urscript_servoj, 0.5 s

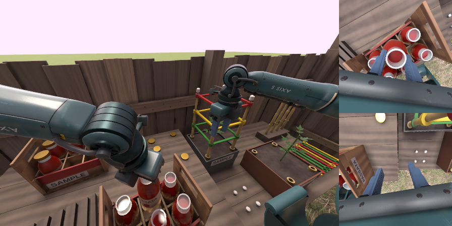R joints 120 72 -104 116 -76 99 32, 379 -329 282, 0 1 -100, 20 -98 -1, 54. L joints 123 15 -102 124 -79 65 68, 310 -30 261, 21 -16 -96, -64 -77 0, 39. Torso joints 411. Base. Camera 115 -30 564, 82 -29 -50, -33 -94 0
servoj([2.0907, 1.2649, -1.8187, 2.0179, -1.3208, 1.7208, 0.5498]) # right
rq_move(129) # right
servoj([2.1534, 0.2543, -1.7742, 2.1665, -1.3708, 1.1286, 1.1842]) # left
rq_move(165) # left
set_torso([0.411])
set_base([0.000, 0.000, 0.0000])

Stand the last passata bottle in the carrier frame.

servoj([2.0765, 0.1987, -1.8952, 2.1976, -1.5483, 1.0389, 1.2914]) # left
rq_move(253) # left
